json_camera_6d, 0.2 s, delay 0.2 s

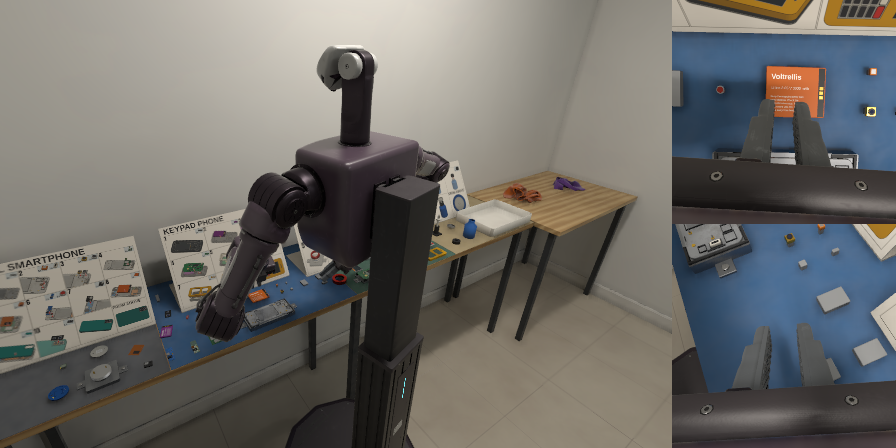R -46 196 1383, -74 66 14, -24 -44 87, 20. L -285 211 1299, -23 66 72, 86 -21 46, 15. Base. Camera 1667, 2 -89 -45
{"right": {"position": [-0.046, 0.196, 1.383], "rotation": [-0.633, -0.606, -0.482, -0.237, -0.441, 0.866], "gripper": 0.020}, "left": {"position": [-0.285, 0.211, 1.299], "rotation": [-0.455, -0.722, 0.521, 0.861, -0.210, 0.463], "gripper": 0.015}, "base": [0.000, 0.000, 0.000]}

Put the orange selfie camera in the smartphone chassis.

{"right": {"position": [0.046, 0.162, 1.459], "rotation": [-0.697, -0.675, -0.243, 0.114, -0.439, 0.891], "gripper": 0.020}, "left": {"position": [-0.243, 0.193, 1.373], "rotation": [-0.468, -0.715, 0.520, 0.853, -0.213, 0.476], "gripper": 0.015}, "base": [0.000, 0.000, 0.000]}
